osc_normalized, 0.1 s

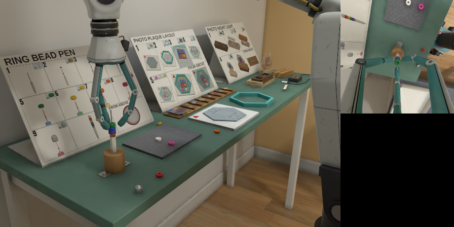R 481 235 128, 0 0 -100, -99 11 0, 30, tips 0 -22 199, 18 11 200, -18 11 200. Camera -145 643 410, 68 -65 -34, -70 -72 0

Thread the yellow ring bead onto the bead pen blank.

[0.001, -0.002, 0.032, 0.000, 0.000, 0.000, 0.66, 0.000, 0.000, 0.000, 0.000, 0.000, 0.000, 0.000, 0.000, 0.000]
